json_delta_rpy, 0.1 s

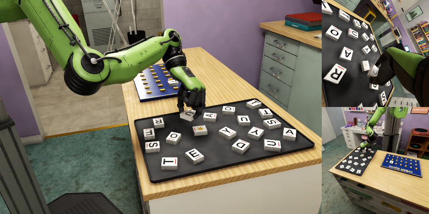R 333 -489 949, -31 -6 -95, 9 -100 3, 21, tips 15 22 124, 15 72 125, 6 45 63, -10 43 56. Base. Camera -176 -942 1344, 58 66 -48, 72 -69 -7

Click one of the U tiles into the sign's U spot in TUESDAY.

{"arm": {"position": {"x": 0.9, "y": -0.4, "z": -0.4}, "grip": 0.06}, "base": {"forward": 0.0, "left": 0.0, "turn_left": 2.7}}
